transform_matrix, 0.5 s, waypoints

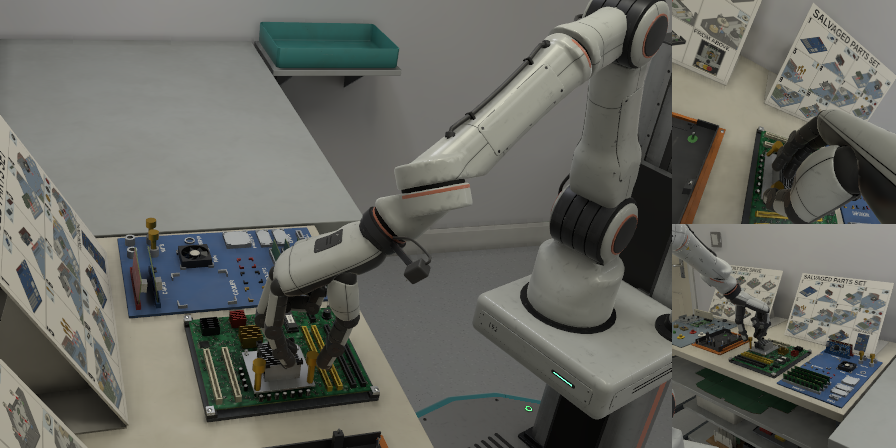R 643 -9 80, 0 1 -100, 77 -64 -1, 27, tips 26 40 178, 33 88 178, 9 88 178, -14 57 94, -30 55 84. Base. Camera 1210 689 791, -56 -66 -49, -80 60 11
matrix: 0.642 0.767 -0.001 0.643 0.767 -0.642 0.007 -0.009 0.004 -0.005 -1.000 0.080; gripper: 0.027; thumb: 0.026 0.040 0.178; index: 0.033 0.088 0.178; middle: 0.009 0.088 0.178; ring: -0.014 0.057 0.094; little: -0.030 0.055 0.084
base: 0.000 0.000 0.000

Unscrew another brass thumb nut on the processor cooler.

matrix: 0.641 0.767 0.000 0.628 0.767 -0.641 0.002 -0.008 0.002 -0.002 -1.000 0.080; gripper: 0.021; thumb: 0.021 0.045 0.177; middle: 0.008 0.088 0.178
base: 0.000 0.000 -0.001
